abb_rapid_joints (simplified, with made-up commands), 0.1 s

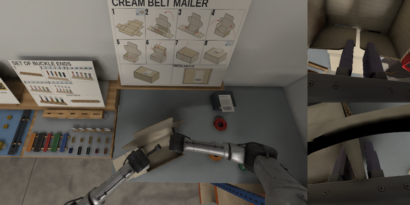R joints 18 33 -77 103 18 -86 57, 267 -161 34, 6 -21 -98, 26 -94 21, 24. L joints -4 19 -56 113 7 -94 -16, 208 53 84, 1 -1 -100, -96 -27 0, 19. Torso joints 584. Base. Head -8 69. Camera 216 -8 887, 36 -5 -93, -14 -99 0
T_ROB_R: MoveAbsJ [18.0,33.2,-77.4,103.4,18.4,-86.2,57.3], v10, fine, tool0;
T_ROB_R: g_MoveTo 23.7;
T_ROB_L: MoveAbsJ [-3.9,19.1,-56.0,113.3,7.3,-94.5,-16.0], v10, fine, tool0;
T_ROB_L: g_MoveTo 19.4;
Set_torso [583.6];
Set_base [0.0,0.0,0.0];
Set_head [-8.0,68.8];

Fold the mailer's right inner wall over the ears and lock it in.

T_ROB_R: MoveAbsJ [18.0,33.0,-77.6,103.2,17.9,-87.1,57.4], v20, fine, tool0;
T_ROB_R: g_MoveTo 23.5;
T_ROB_L: MoveAbsJ [-4.0,19.2,-56.1,112.7,7.1,-94.1,-16.0], v30, fine, tool0;
T_ROB_L: g_MoveTo 20.4;
Set_torso [582.2];
Set_base [0.0,0.1,0.0];
